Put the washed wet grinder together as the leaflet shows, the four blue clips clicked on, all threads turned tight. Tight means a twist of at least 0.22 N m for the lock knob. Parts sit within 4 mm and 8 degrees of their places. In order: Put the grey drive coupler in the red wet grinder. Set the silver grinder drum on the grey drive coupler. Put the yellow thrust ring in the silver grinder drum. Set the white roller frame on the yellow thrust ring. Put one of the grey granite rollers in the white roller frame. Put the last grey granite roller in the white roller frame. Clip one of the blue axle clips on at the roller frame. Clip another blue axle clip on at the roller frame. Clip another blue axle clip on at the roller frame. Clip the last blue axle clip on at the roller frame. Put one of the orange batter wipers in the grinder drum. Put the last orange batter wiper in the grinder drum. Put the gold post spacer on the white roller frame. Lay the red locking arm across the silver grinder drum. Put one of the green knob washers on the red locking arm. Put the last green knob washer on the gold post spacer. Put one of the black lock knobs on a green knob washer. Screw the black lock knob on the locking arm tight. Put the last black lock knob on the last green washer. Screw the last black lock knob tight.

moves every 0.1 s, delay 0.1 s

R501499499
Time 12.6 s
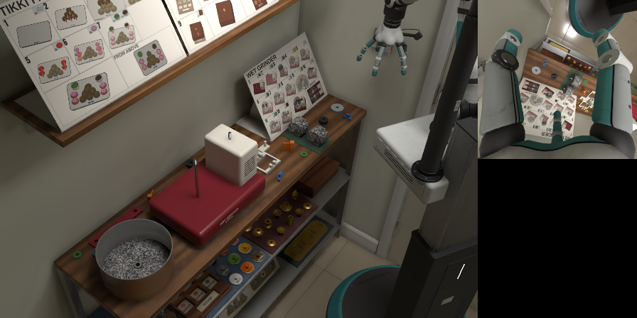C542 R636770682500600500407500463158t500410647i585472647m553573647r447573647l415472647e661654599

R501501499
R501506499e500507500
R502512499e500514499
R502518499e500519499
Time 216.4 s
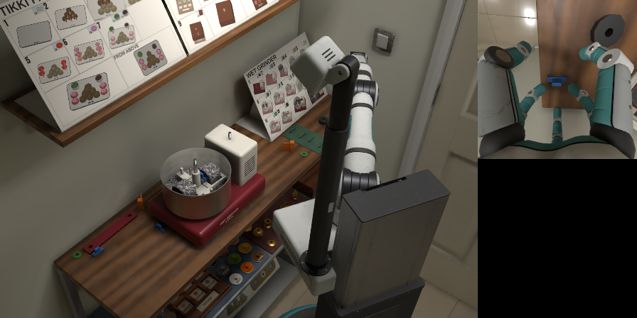C542 R616848706500600500499500600101t500426647i562480647m516523647r456560647l473491647e601756609

R500500499
hold
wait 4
Rm496494501l507502501
hold
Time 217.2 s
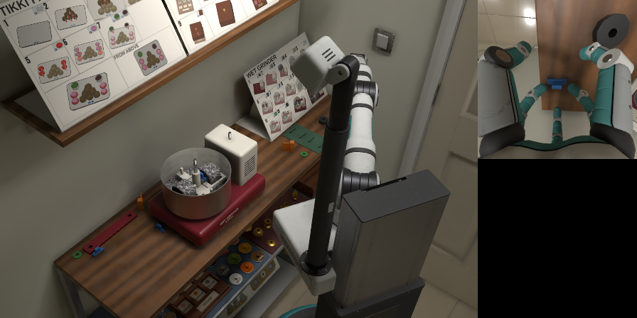C542 R616850705500600500499500600101t500426647i562480647m516523647r456560647l473491647e601757609

hold
Rm496494500l507502500
Rm496494500l507502500
Rm496494499l507502500
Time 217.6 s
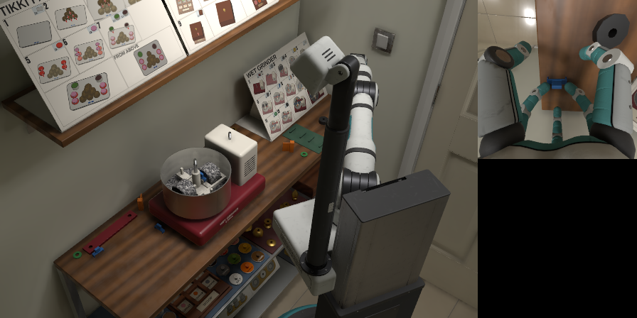C542 R616850705500600500499500600097t500426647i562480647m512517648r456560647l480493648e601757609

Rm494492497l508503498
Rm494492497l510504497
Rm493492497l511504496
Rm492492495l510505495
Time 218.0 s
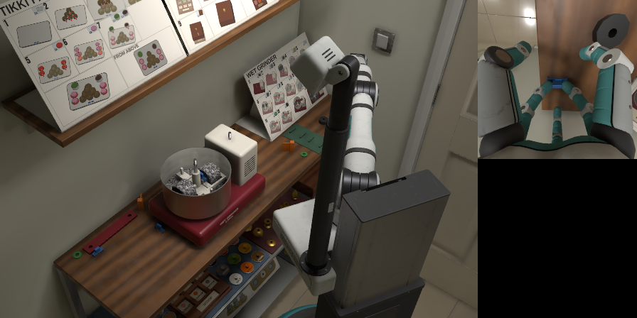C542 R616850705500600500499500600093t500426647i562480647m510512649r456560647l485494649e601757609

hold
hold
hold
R499489499
R499478498
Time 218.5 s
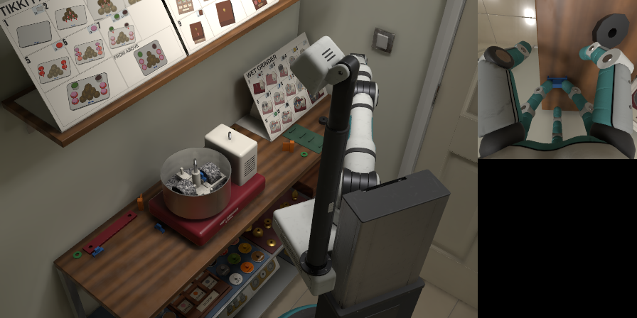C542 R616849706500600500499500600093t500426647i562480647m510511649r456560647l486494649e601757609

R497467496
R494462492
R484460483
R475461473500501500500
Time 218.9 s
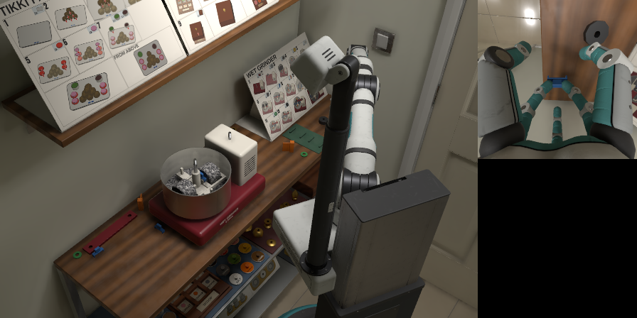C542 R615839705500600500499500600093t500426647i562480647m510511649r456560647l486494649e600748606

R467464466
R463468461
R460472458499501500500
R459475457
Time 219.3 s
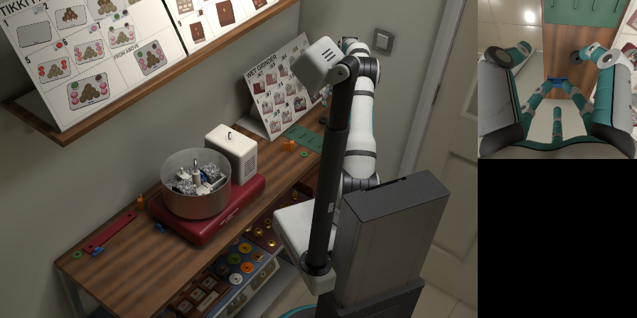C542 R604824693500600501499499600092t500426647i562480647m510511649r456560647l486494649e593724594

R459478457499501500500
R459479457
R458480457499501501500
R457481457499502501500
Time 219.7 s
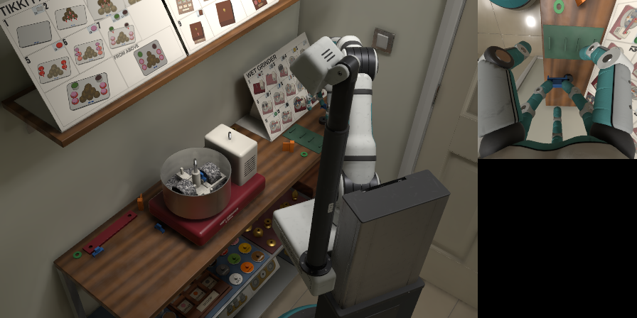C542 R586813674501600501501499600092t500426647i562480647m510511649r456560647l486494649e585708578

R457482457
R458482457499501500500
R458482457
R457483458499501501500
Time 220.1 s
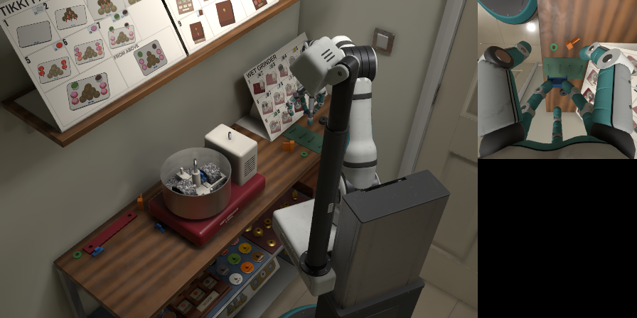C542 R564804653501600500503500600092t500426647i562480647m510511649r456560647l486494649e580698562

R456483458499502501500
R456483458
R457484458500501501500
R457485458500502501500
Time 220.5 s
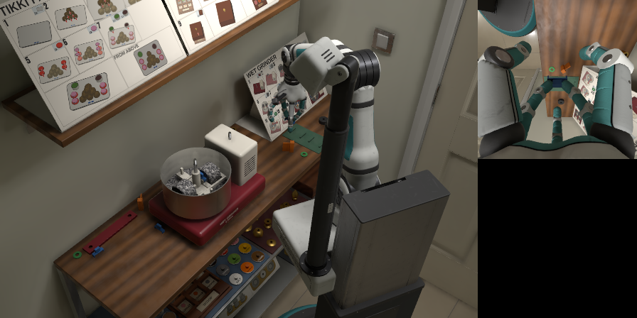C542 R545797634500600500505500600092t500426647i562480647m510511649r456560647l486494649e578693547

R456485457
R456485457499501500500
R456486457499501500500
R456487457499502501500
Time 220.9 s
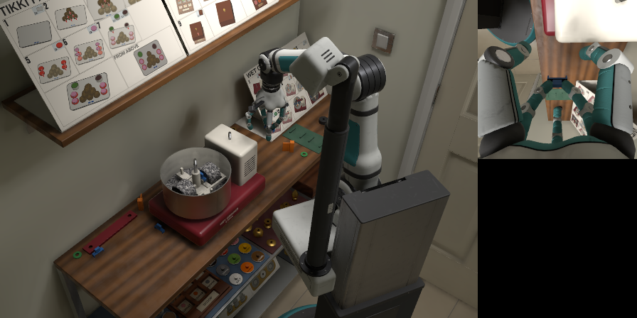C542 R526791615501600501507499600092t500426647i562480647m510511649r456560647l486494649e578690536

R456489457
R456489458499501501500
R455490458499501501500
R454491457499501501500
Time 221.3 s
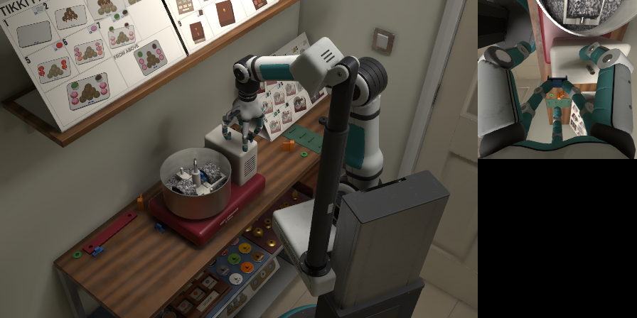C542 R509787598500600501509499600092t500426647i562480647m510511649r456560647l486494649e578690532

R453492458499501501500
R453493459
R452494462499501501500
R452496466
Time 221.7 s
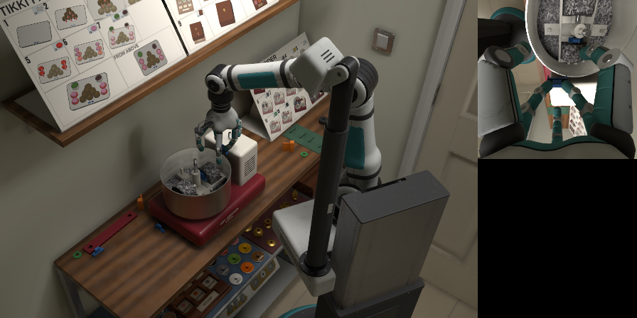C542 R486783578500600500511499599092t500426647i562480647m510511649r456560647l486494649e572691532

R456500476
R461506487
R471516499
R482525508500501501500
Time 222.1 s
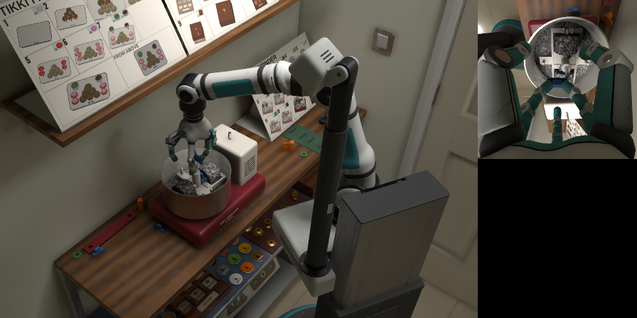C542 R468783567500600500511500599092t500426647i562480647m510511649r456560647l486494649e559694534

R491528509
R498527505
R502525501
R503524500500500500500
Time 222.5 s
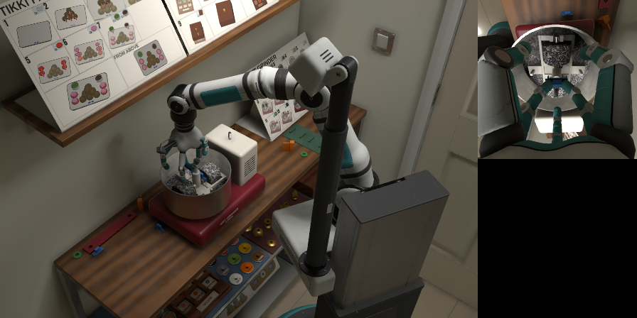C542 R461794569500600500512500599092t500426647i562480647m510511649r456560647l486494649e551697537

R503522500
R502518501
R502513500
R502508500
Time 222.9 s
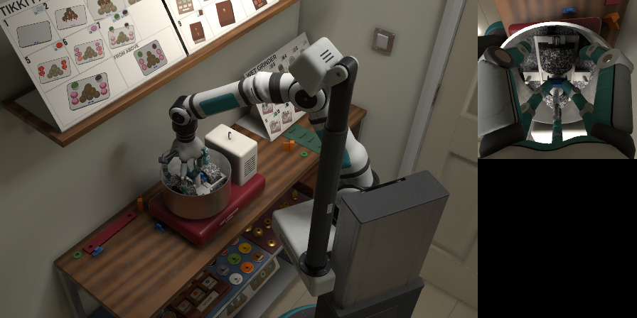C542 R461806570500600500512500599092t500426647i562480647m510511649r456560647l486494649e548699538

R501503500
hold
R501499499
hold
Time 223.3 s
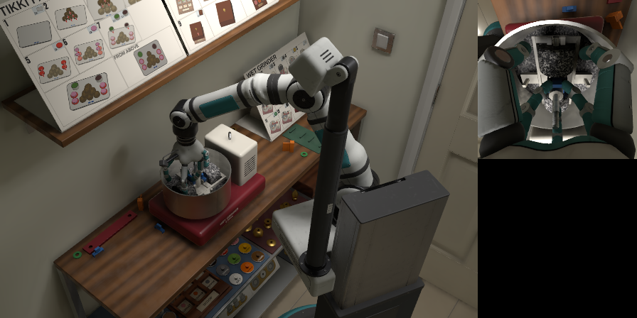C542 R461808570500600500512500599092t500426647i562480647m510511649r456560647l486494649e547700539

hold
hold
R502499500
R503499500
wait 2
Rt500495500i508497500r496505500
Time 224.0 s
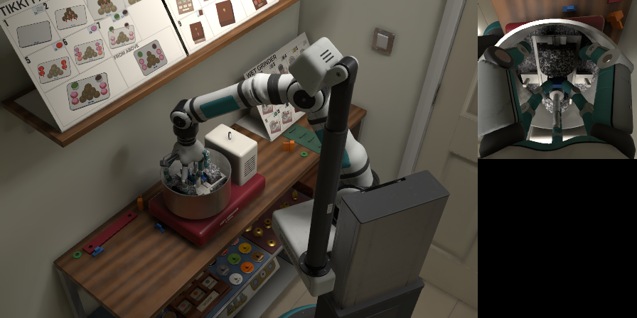C542 R462808570500600500512500599092t500426647i562480647m510511649r456560647l486494649e548699538

Rt500494501r494509498
Rt500481495i515495497r490513495
Rt500476491i515495497r491513495
Rt500477490i515495496r491513494
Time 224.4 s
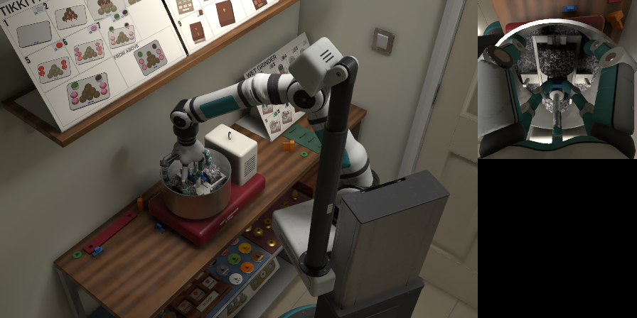C542 R462808570500600500512500599108t500415645i574476646m510511649r449570644l486494649e548699538

Ri515495495r491512493
Ri515496494r491512492
Rt500483492i515496494r493509494
Ri515497493r495507495
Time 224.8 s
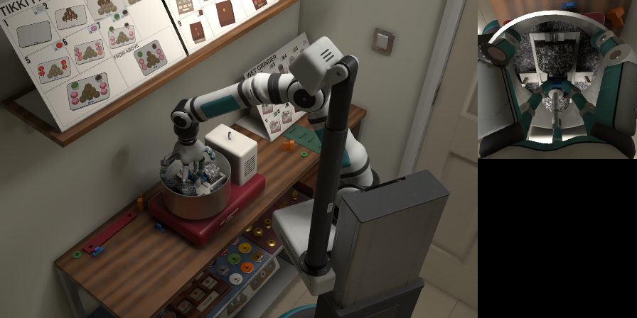C542 R462808571500600501512499599125t500410643i582473644m510511649r438586636l487493649e548699539

Ri516498493r496505496
hold
hold
R499498495500499499500
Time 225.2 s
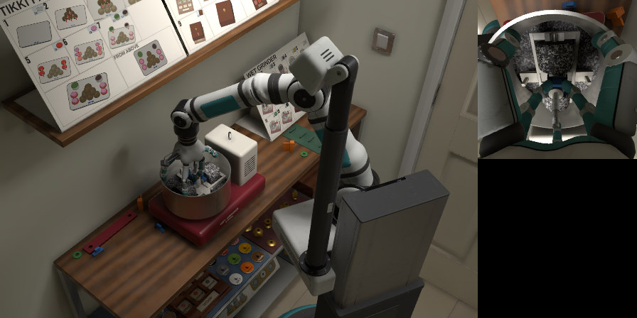C542 R462808571500600501513499599129t500409643i583473644m510510649r434591632l487493649e548699539

R500499495503499496500
R500500495504500496500
R500504495
R500506496
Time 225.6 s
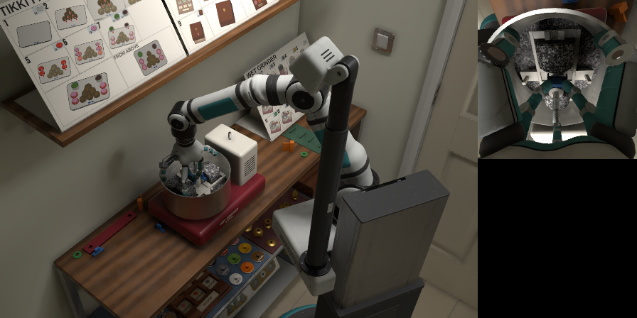C542 R463808571504600505512495599130t500408643i584474643m511510649r433591632l487493649e546700538

R500508496
R500508495
R500508495
R499508495
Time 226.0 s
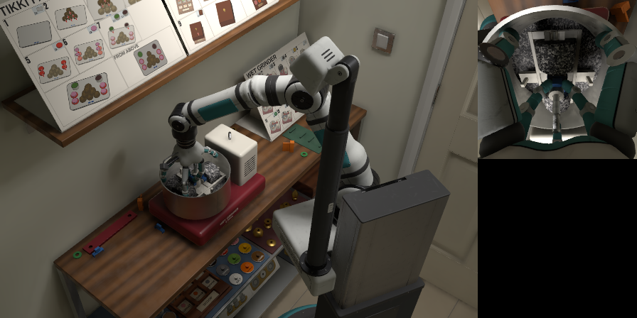C542 R463810571504600504512496599131t500408643i586475643m511510649r433591632l487492649e546700538

R499508495
R499508495501499498500t500484492i513492493r498504497
R499510495i512489493
R499511495i511487493
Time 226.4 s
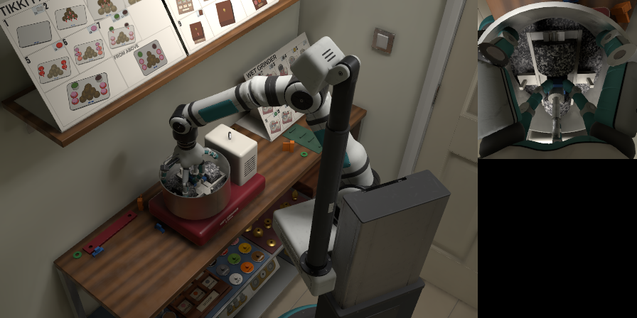C542 R463812571503600504512496599132t500407643i587474642m512510649r433592631l489492648e545701539

R499511494t500485492i511487493
R499511494t500485492
R500499499500500500500i512492493
hold
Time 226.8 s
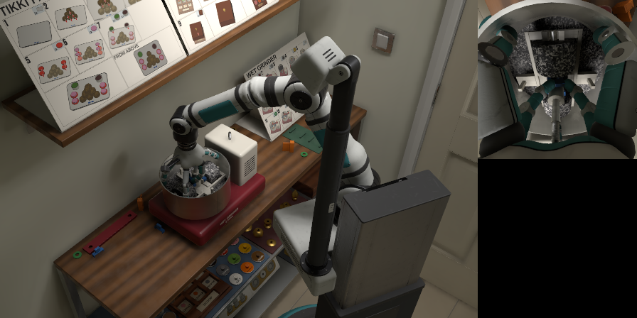C542 R463813572503600504512496599137t500405642i586469642m514511650r432594630l493492645e545701539

Ri515500493r498501499
Ri517504493m489493494r497502498
Ri517505493r497502497
Ri517505492l505509497
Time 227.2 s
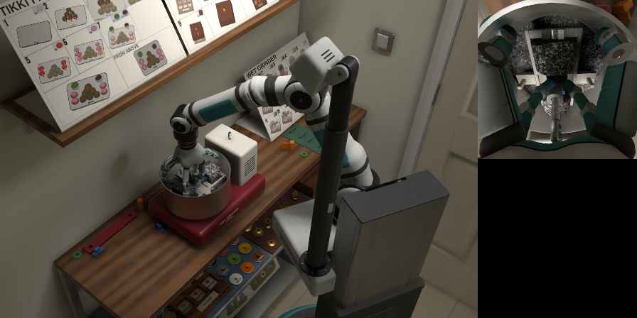C542 R463812572503600503512496599137t500405642i587473643m513511650r431594631l492492646e545701539

Ri516501492r499501498
R499499496i515497492m490492494r500500499
R499496496
R499494497i512489493r500502499
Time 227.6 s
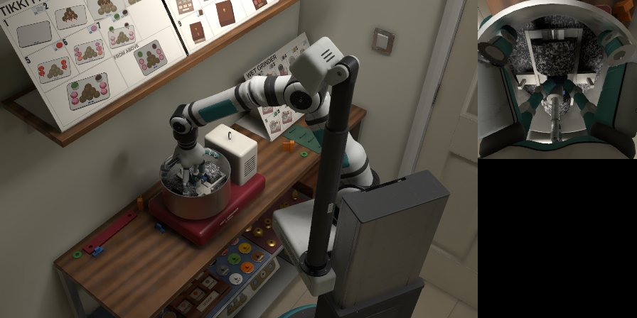C542 R463812572504600504512496599136t500405642i588475642m513511650r432593631l492492647e545701539

R499492497i511486492
Ri511486492
R498494496t500486492i511487492r499501499
Ri512489492l505510496
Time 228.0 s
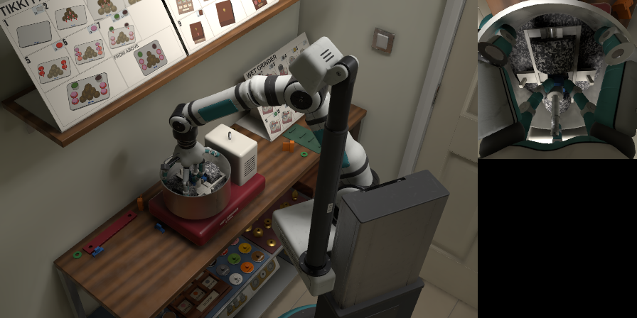C542 R463811572504600504513495599137t500404641i587470643m513511649r432594630l492491647e546701539

Ri513492492r498501498
R498496495
R497496494
R497497492
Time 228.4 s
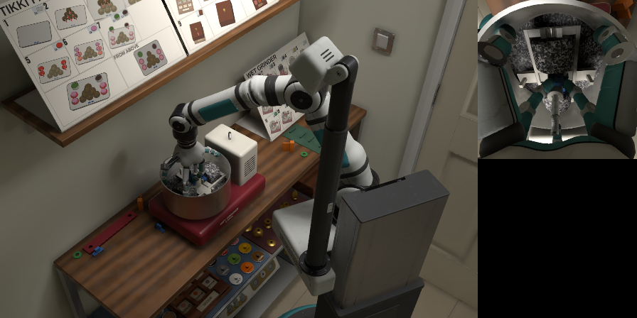C542 R463811572504600505513495599137t500404641i586469643m513511649r431594630l491491647e546700539

R496497490t500487493i516499492r500501499
R495497489499499501500i516501492
R495499490t500486493i517502492
R496502492i516499492
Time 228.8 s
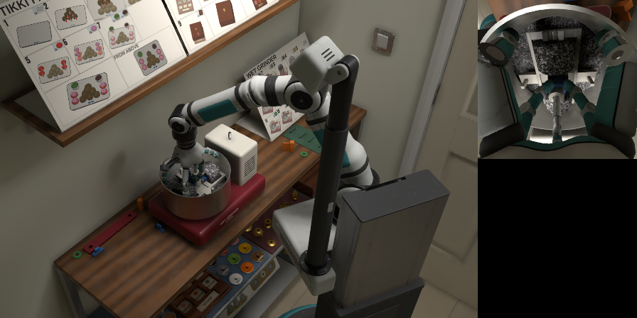C542 R463811571505600504513495599134t500408643i586473643m513511649r432593630l490493648e545701538

R496504493500499501500i515496492
R496505494i514492492
R497506494
R497508493
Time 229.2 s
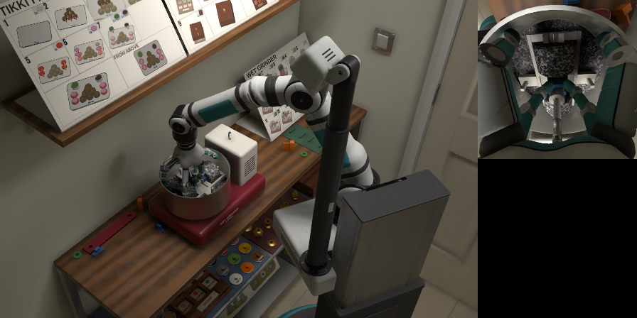C542 R463812571503600504512496599133t500409643i587476643m513511649r432593631l489495648e545701538

R497509493
R497510493
R497511493i513491493
R497513493i513489493
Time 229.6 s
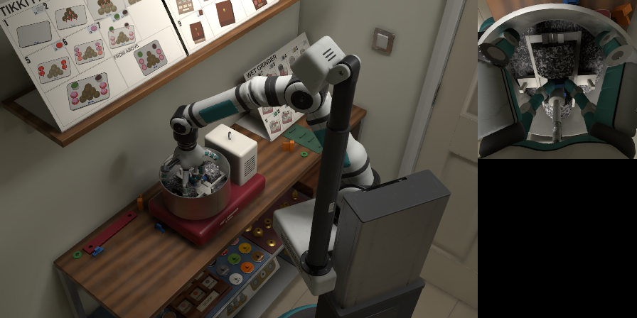C542 R463813571502600503512497599135t500408643i586475643m514512650r432593631l491496646e545701539

R499499499500500500500i512487493
Ri512486493
R498500496i512486492
Rt500485492i512488492m489493494l506509496
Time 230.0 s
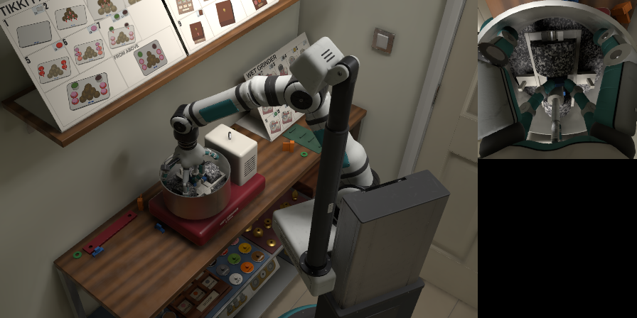C542 R463813572502600503513497599136t500406642i585471644m514511650r432593631l491494646e545701539

hold
hold
R498497495
R498494495
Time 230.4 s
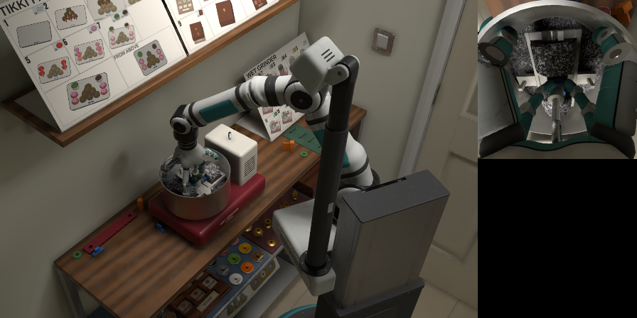C542 R463813571503600503513497599136t500406642i585469643m515511650r432593631l492494646e545701539

R497491495
R498490495
R498491495i517504493
Ri518505493
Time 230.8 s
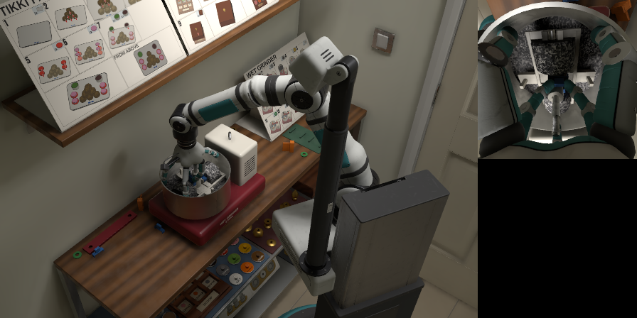C542 R463811572503600504513495599135t500406642i584467643m513512649r432593631l490493647e546700538

Ri518505493l508509495
Ri517503492l508509494
R498496496i516500492
R498494496i515497493m491493495l509508494
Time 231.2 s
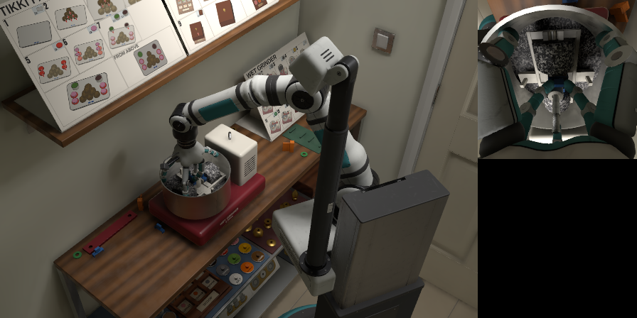C542 R463810571503600504512495599134t500407643i587476643m513512649r432593631l490494648e546700538

R499491496
hold
R498494496
hold
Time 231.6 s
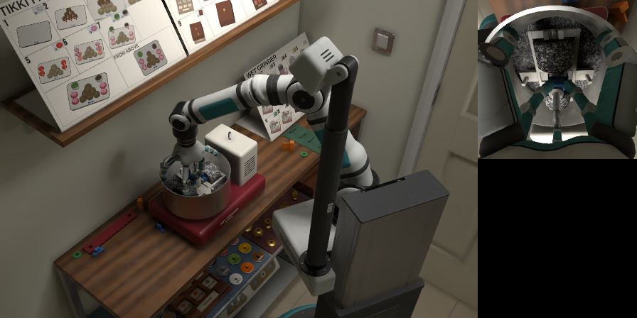C542 R463809571503600504512495599134t500407643i587476643m513512649r432593631l490494648e547700538

hold
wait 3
R498496495500499501500
R498497493502497501500
R499497492503496501500
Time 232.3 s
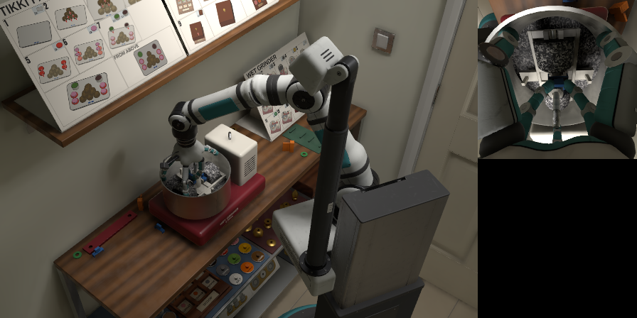C542 R463809571504600506511494599135t500407643i587476644m513512649r432593631l490494648e547700538

R499498491504495501500
R499500491504496501500
R499503492
R499505493
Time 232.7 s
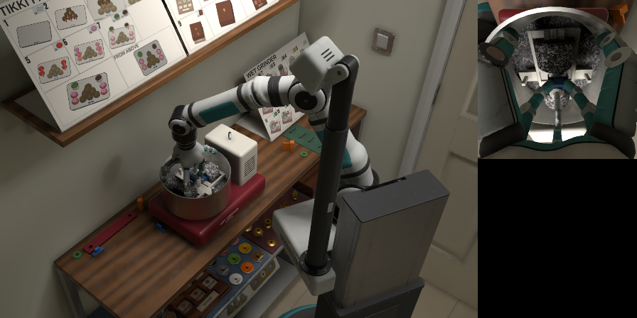C542 R463808570503599511506489599134t500407643i587477644m513512649r432593631l490495648e547699536

R499507494
R500507494
R500508494
R499508494
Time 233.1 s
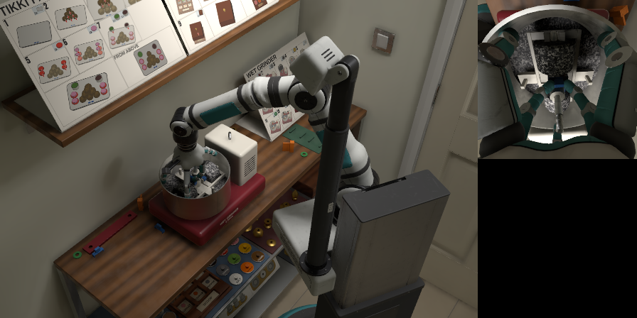C542 R463810570502599510506489599134t500408643i588477643m513512649r432593631l489495648e547699536

R499508493
R499508493
R499509493
R499510493
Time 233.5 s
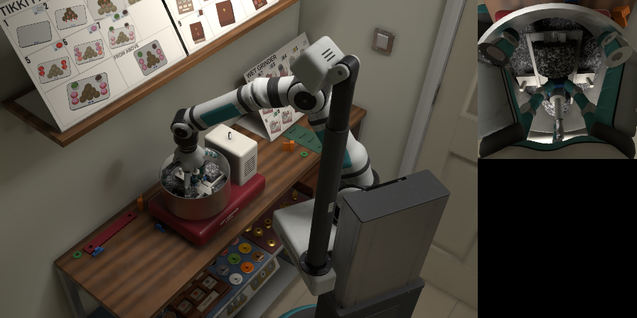C542 R463812570502599510506490599135t500408643i588477643m514512650r432593631l490495647e547700537

R499511493
R499512493t500484492i512488493
R500499499500500500500i511486493
Ri511486492
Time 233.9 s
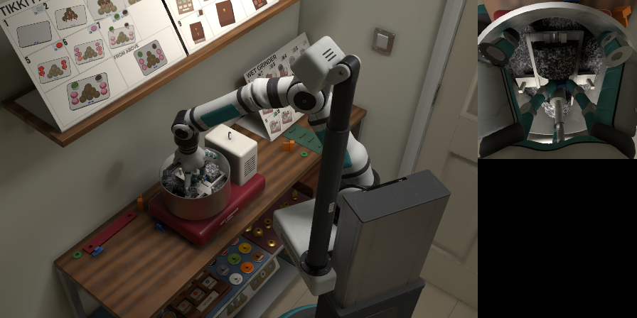C542 R463813570501600510506490599136t500408643i588475643m516514651r432593631l493497645e546700537

Ri511486492l506507496
Rt500485493i512486492l506509496
Ri512487492m489492495
hold
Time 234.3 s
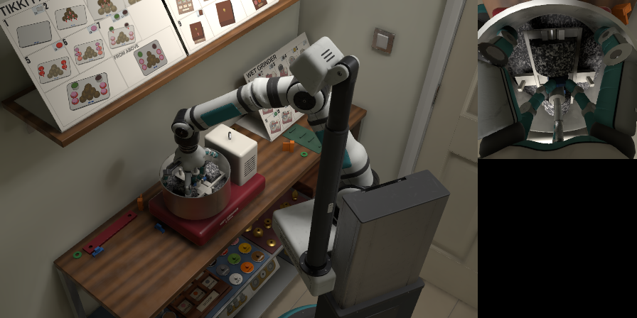C542 R463812571502599510506490599138t500405642i587469643m516513650r432593631l494494646e547700537

hold
R498498494
R498494494
R498492495
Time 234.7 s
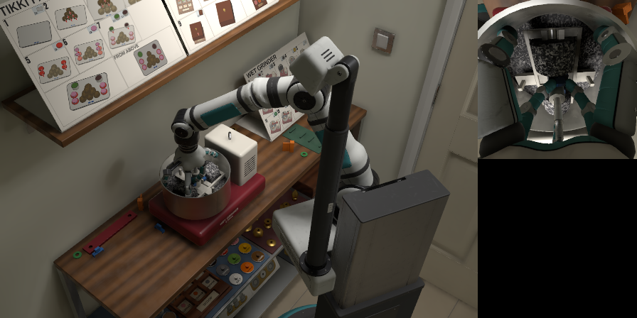C542 R464812571502599510507490599138t500405643i587468643m516513651r432593631l493494646e547700537

R498490495
R498491495t500482490i517503493
Ri518505493
Ri518505492
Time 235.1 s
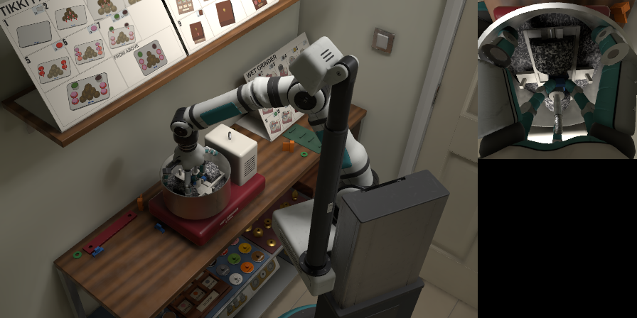C542 R463811571503599511506488599137t500406643i585467644m514513651r432593631l493494647e547699536

Rt500481489i517503492
R499496495i517501492
R499494495i516499492l508509494
R499491495
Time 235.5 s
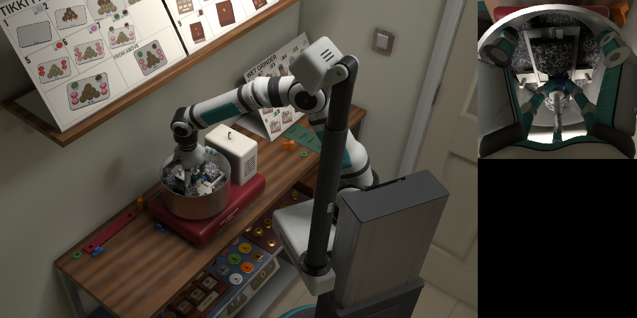C542 R463810571502599512506488599136t500406644i588476644m514513651r432593631l492495647e548699536

hold
hold
R498495495
hold
hold
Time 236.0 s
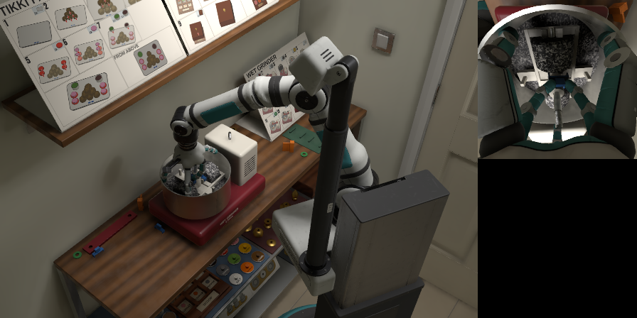C542 R463809571503599512506488599136t500406644i589477644m514513651r432593631l492495647e548699536

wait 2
R498496494499500501500
R498496492500498499500
R498497490501497497500
R498498489502497497500
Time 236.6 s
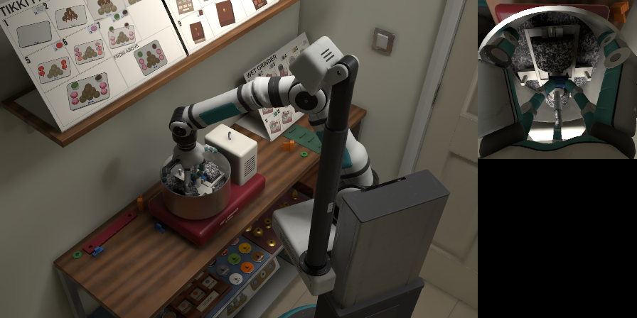C542 R463808571504599514504486599136t500407644i589478644m514513651r432593631l492495647e548699536

R499500490502498497500
R499503491
R499506492
R499508493
